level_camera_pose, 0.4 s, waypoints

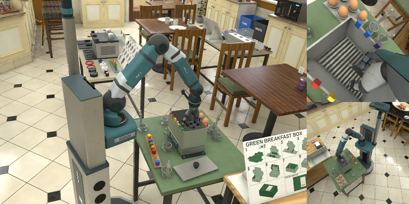R 225 889 1270, -56 80 -23, 74 60 30, 30, tips 16 34 124, 22 70 98, 4 87 111. Base. Camera 1033, 2 51 86, 100 -5 0
R556722567444580477574560530030t500500500i500500500m500500500 B500500500

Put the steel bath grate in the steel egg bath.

R557710568444580477574560531041t500499500i500499500m505525500
